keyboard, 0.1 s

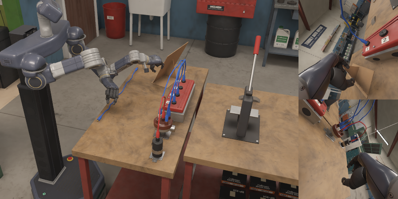R -209 1003 1538, -12 86 -50, 73 -27 -63, 21, tips 15 21 125, 15 72 126, 7 43 74, -10 40 66, -21 39 60. L 69 978 1900, 21 85 48, -89 37 -26, 21, tips 15 -21 124, 15 -72 125, 6 -43 74, -10 -40 66, -21 -39 59. Base. Camera 1137, 0 54 84, 100 -1 0

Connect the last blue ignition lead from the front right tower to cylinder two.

R> a8 f4 w3 k2 q2 j3 x1 L> a5 f1 w2 i3 e2 j2 x1
